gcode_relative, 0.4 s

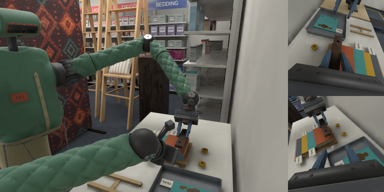R 829 211 129, -3 81 -59, 100 3 0, 57. L 768 402 100, 23 -77 -60, -96 -29 0, 31. Camera 1125 -296 530, -61 73 -30, 77 64 -1

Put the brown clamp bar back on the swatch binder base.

T1 G91 G1 X0.0 Y0.8 Z-0.2
T2 G91 G1 X-0.1 Y2.2 Z-9.4 A0.0 B0.0 C0.0 S20.9
